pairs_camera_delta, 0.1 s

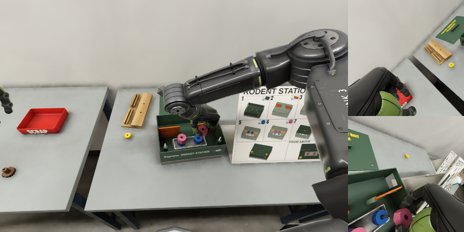R 104 50 609, 13 76 64, 79 -47 40, 26, tips 15 25 124, 24 66 126, 7 66 125, -10 42 56, -22 42 51. L -405 -3 393, -1 65 76, -15 75 -65, 11, tips 15 -29 124, 15 -65 126, 6 -44 74, -10 -40 66, -21 -39 59. Base. Camera 629, 0 -65 -76

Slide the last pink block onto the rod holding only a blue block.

R: position x=-4 y=+2 z=+6 rotation rx=+0.4 ry=-0.2 rz=+0.2 grip=-15 thumb thumb_x=+2 thumb_y=+15 thumb_z=-4 index index_x=-1 index_y=-9 index_z=-3 middle middle_x=+0 middle_y=-7 middle_z=-2 ring ring_x=+0 ring_y=+0 ring_z=+1 little little_x=+0 little_y=+0 little_z=+0 | L: position x=+1 y=+0 z=-1 rotation rx=+0.1 ry=+0.0 rz=+0.1 grip=-1 thumb thumb_x=+0 thumb_y=+0 thumb_z=+0 index index_x=+0 index_y=+0 index_z=+0 middle middle_x=+0 middle_y=+0 middle_z=+0 ring ring_x=+0 ring_y=+0 ring_z=+0 little little_x=+1 little_y=+0 little_z=-1 | base forward=+0 left=+0 turn_left=+0.0
